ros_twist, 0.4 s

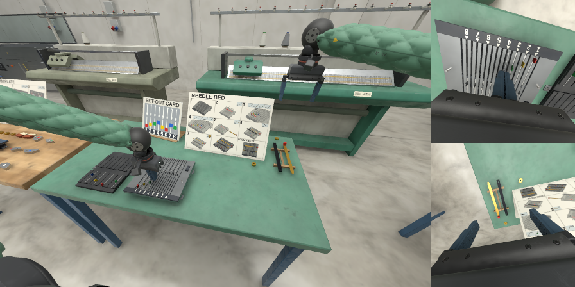R 804 -186 368, 0 0 -100, 0 100 0, 110. L 521 374 73, 4 1 -100, 0 100 1, 1. Base. Head 12 37. Camera 148 18 589, 78 16 -60, 20 -98 0

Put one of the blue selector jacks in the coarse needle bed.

right_twist: {linear: {x: -0.002, y: 0.005, z: 0.002}, angular: {x: 0.00, y: 0.00, z: 0.00}}
right_gripper: {position: 0.110}
left_twist: {linear: {x: -0.002, y: -0.004, z: -0.013}, angular: {x: 0.00, y: 0.00, z: 0.00}}
left_gripper: {position: 0.000}
cmd_vel: {linear: {x: 0.000, y: 0.000}, angular: {z: 0.000}}
head: {pan: 0.00, tilt: 0.00}
